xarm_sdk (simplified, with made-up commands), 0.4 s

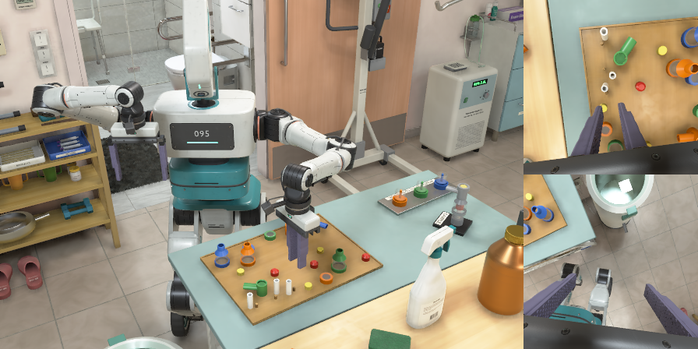R 321 -160 226, 0 0 -100, 1 -100 0, 128. L 555 303 103, -1 1 -100, -80 -60 0, 29. Base. Camera 1713 281 1030, -87 -5 -50, -5 100 -2
right.set_servo_cartesian([320.9, -160.4, 225.8, -179.9, -0.1, 0.6])
right.set_gripper_position(850)
left.set_servo_cartesian([554.9, 303.1, 102.5, 179.8, 0.9, -53.2])
left.set_gripper_position(192)
base.move(0.0, 0.0, 0.0)

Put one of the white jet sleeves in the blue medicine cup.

right.set_servo_cartesian([320.7, -160.2, 225.5, -179.9, 0.0, 0.5])
left.set_servo_cartesian([581.0, 281.2, 99.1, 180.1, 0.0, -56.1])
